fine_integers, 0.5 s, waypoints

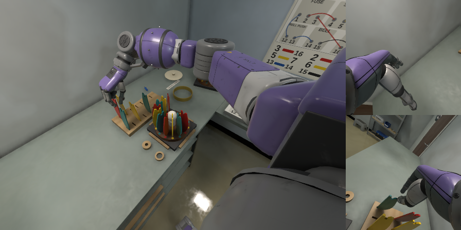R 550 -132 185, -2 11 -99, -7 99 12, 3, tips 15 34 124, 16 59 126, 6 44 74, -10 41 66. L 448 270 412, 0 0 -100, -100 0 0, 96, tips 15 12 123, 21 -106 124, 4 -106 125, -13 -107 122. Base. Head -41 49. Camera 112 -51 559, 49 -42 -76, -65 -76 0
55045,-13180,18503,1092,-31235,-1809,258,1497,3406,12445,1592,5943,12555,613,4385,7408,-990,4051,6621,44775,27048,41196,-22194,22222,-12,9600,1506,1203,12307,2108,-10568,12423,400,-10622,12529,-1251,-10690,12154,0,0,0,-7106,8628

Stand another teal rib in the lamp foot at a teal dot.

55081,-13181,15082,1041,-31259,-1812,0,1501,4040,12449,1638,5258,12567,628,4357,7390,-990,4030,6545,44781,27061,41188,-22199,22225,-16,9600,1506,1203,12307,2108,-10568,12423,400,-10622,12529,-1251,-10690,12154,-7,-15,0,-7103,8628
